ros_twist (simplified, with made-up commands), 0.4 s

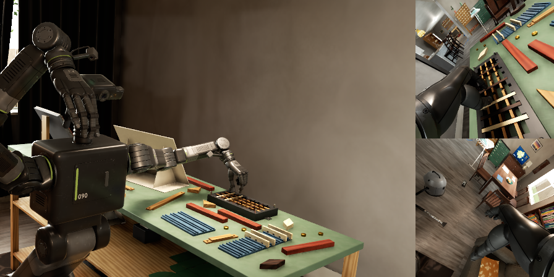R 420 -270 1363, 0 0 -100, 100 0 0, 96, tips 15 -12 123, 21 106 124, 4 106 125, -13 107 122, -28 104 102. L 85 779 936, 15 -1 -99, -99 2 -15, 11, tips 15 -27 126, 15 -63 125, 7 -43 74, -10 -40 66, -21 -39 59. Base. Camera 1371 -877 1572, -66 73 -19, 73 68 7

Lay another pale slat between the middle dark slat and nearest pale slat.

right_twist: {linear: {x: 0.000, y: -0.003, z: -0.001}, angular: {x: 0.00, y: 0.00, z: 0.00}}
right_gripper: {position: 0.096}
right_thumb: {thumb_x: 0.000, thumb_y: 0.000, thumb_z: 0.000}
right_index: {index_x: 0.000, index_y: 0.000, index_z: 0.000}
right_middle: {middle_x: 0.000, middle_y: 0.000, middle_z: 0.000}
right_ring: {ring_x: 0.000, ring_y: 0.000, ring_z: 0.000}
right_little: {little_x: 0.000, little_y: 0.000, little_z: 0.000}
left_twist: {linear: {x: 0.107, y: -0.091, z: 0.067}, angular: {x: 0.02, y: 0.02, z: -0.52}}
left_gripper: {position: 0.009}
left_thumb: {thumb_x: -0.001, thumb_y: -0.006, thumb_z: -0.001}
left_index: {index_x: 0.000, index_y: 0.000, index_z: 0.000}
left_middle: {middle_x: 0.000, middle_y: 0.000, middle_z: 0.000}
left_ring: {ring_x: 0.000, ring_y: 0.000, ring_z: 0.000}
left_little: {little_x: 0.000, little_y: 0.000, little_z: 0.000}
cmd_vel: {linear: {x: 0.000, y: 0.000}, angular: {z: 0.000}}
